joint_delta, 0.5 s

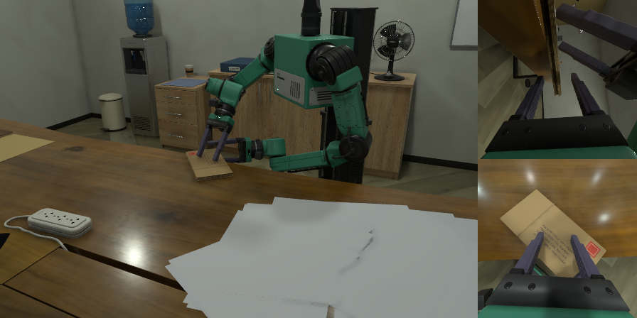R joints 39 36 -56 120 -145 73 30, 422 29 28, 51 37 -78, 59 -81 0, 56. L joints -21 10 -45 93 -121 -41 29, 390 -44 7, 98 -18 0, 0 0 100, 56. Torso joints 672. Camera 690 1149 485, -29 -88 -38, -95 33 -2

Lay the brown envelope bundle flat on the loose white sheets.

R499505500508514511499500 L500500501501501501498460
